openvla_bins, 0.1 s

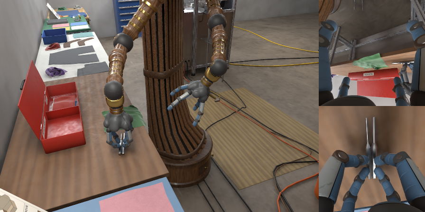R -180 177 1129, 4 86 51, 75 31 -58, 24, tips 0 -23 176, 21 0 174, 1 20 175, -21 0 175. L 130 10 1266, -54 69 49, 50 73 -48, 195, tips 0 109 179, 110 0 179, 0 -110 179, -110 0 179. Base. Camera 1599, -3 -86 -51

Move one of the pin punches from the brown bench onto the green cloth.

128 128 128 128 128 128 27 128 129 128 128 128 128 128 127 128 129 128 128 128 128 128 128 128 128 255 128 128 128 128 128 128 128 128 128 128 128 128 128 128 128
